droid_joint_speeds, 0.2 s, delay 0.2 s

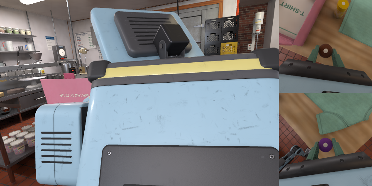R joints 115 64 -76 141 75 -71 32, 431 -175 71, 35 36 -86, 72 -69 0, 41. L joints 111 51 -71 135 58 -97 78, 489 200 71, 50 1 -87, 1 -100 -1, 41. Torso joints 254. Base. Camera -255 26 436, 96 15 -24, 14 -99 -7

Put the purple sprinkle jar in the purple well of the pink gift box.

[0.22, -0.01, 0.00, -0.02, 0.21, -0.06, 0.00, 0.73, 0.11, -0.04, 0.10, -0.02, 0.17, -0.10, -0.01, 0.73, -0.002, 0.000, 0.000, 0.00]
